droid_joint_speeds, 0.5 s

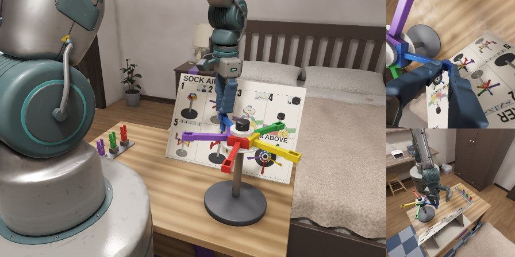R joints -3 29 111 -1 40 38, 516 19 234, 1 0 -100, 57 82 1, 20. Torso joints 249. Camera -121 -410 543, 69 58 -44, 65 -76 1

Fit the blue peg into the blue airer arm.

[0.00, 0.00, 0.00, 0.00, 0.00, 0.01, 0.65, 0.000]
